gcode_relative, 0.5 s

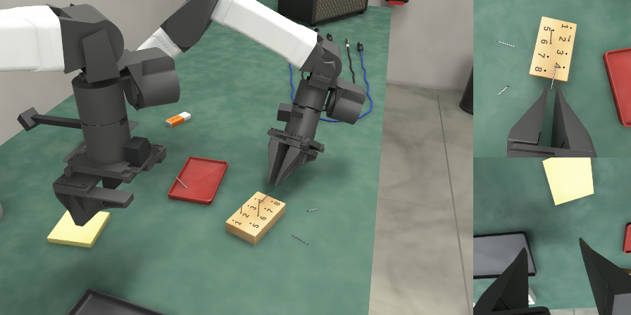R 270 13 114, 2 -3 -100, -10 99 -3, 75. L 474 251 42, -9 -58 -81, -97 22 -5, 13. Camera 632 -357 523, -29 77 -57, 93 36 1

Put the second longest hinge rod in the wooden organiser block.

T2 G91 G1 X-2.8 Y-9.4 Z-10.5 A-6.5 B3.2 C-1.6 S12.8
